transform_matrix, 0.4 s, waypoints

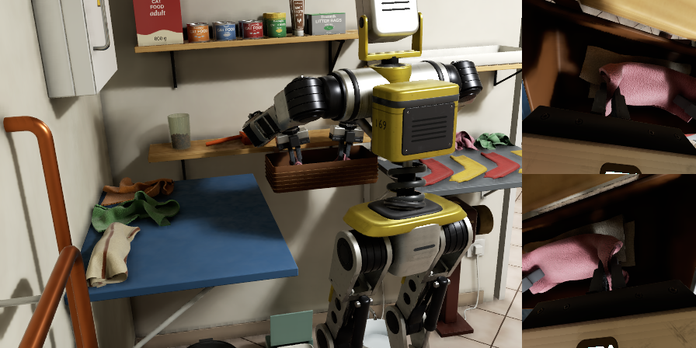R 512 -118 31, 3 15 -99, -19 -97 -15, 9. L 543 44 31, -3 -15 -99, -18 -97 16, 10. Base. Camera -1093 725 588, 90 -30 -31, -33 -94 -5
right matrix: 0.982 -0.189 0.028 0.512 -0.191 -0.970 0.152 -0.118 -0.001 -0.154 -0.988 0.031; gripper: 0.009
left matrix: 0.983 -0.183 -0.035 0.543 -0.186 -0.971 -0.151 0.044 -0.006 0.155 -0.988 0.031; gripper: 0.010
base: 0.000 0.000 0.000

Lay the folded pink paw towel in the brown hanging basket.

right matrix: 0.982 -0.189 0.029 0.512 -0.191 -0.972 0.139 -0.118 0.002 -0.142 -0.990 0.015; gripper: 0.005
left matrix: 0.981 -0.189 -0.033 0.543 -0.192 -0.972 -0.135 0.044 -0.007 0.139 -0.990 0.014; gripper: 0.006
